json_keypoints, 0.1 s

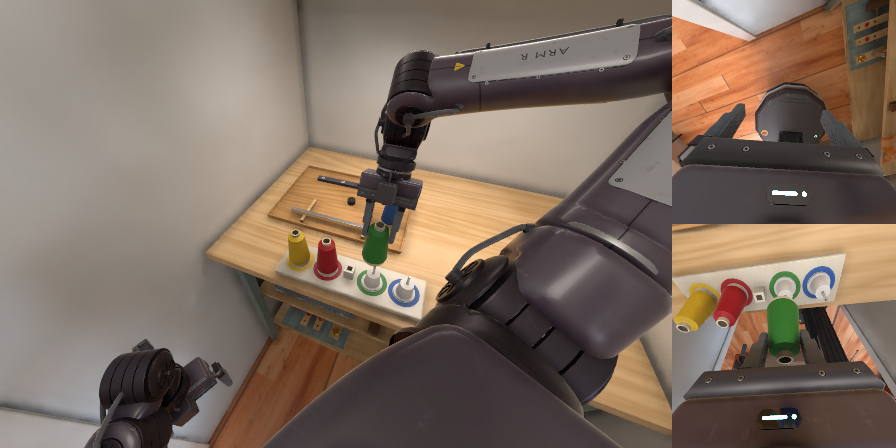R 300 -354 1006, -15 34 -93, -91 -41 0, 44. L 365 85 771, 0 0 -100, 0 -100 0, 110. Base. Head -43 45. Camera 112 -57 1375, 51 -48 -71, -68 -73 0
{"right": {"points": [318.0, -394.4, 1117.9, 329.3, -340.8, 1006.4, 270.7, -367.4, 1006.3]}, "left": {"points": [365.0, 84.3, 891.4, 364.8, 19.5, 771.3, 364.7, 149.5, 771.5]}, "base": [0.0, 0.0, 0.000], "head": [-0.751, 0.787]}

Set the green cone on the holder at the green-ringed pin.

{"right": {"points": [312.8, -392.0, 1107.1, 316.5, -338.8, 996.2, 267.9, -363.4, 996.2]}, "left": {"points": [365.3, 84.0, 891.3, 365.1, 19.2, 771.1, 365.1, 149.2, 771.4]}, "head": [-0.749, 0.785]}
